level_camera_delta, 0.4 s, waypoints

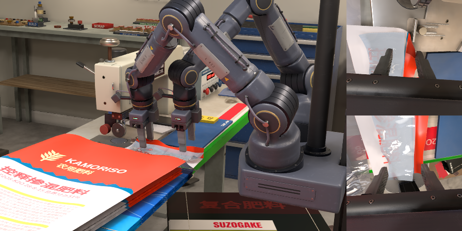R 54 526 1552, 8 98 19, 38 -21 90, 61. L -73 551 1637, 9 98 20, 38 -22 90, 42. Base. Camera 586, 1 28 96, 100 -2 0

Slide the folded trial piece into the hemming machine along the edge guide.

R492519481511500496500 L500503500500500500501 B500500500
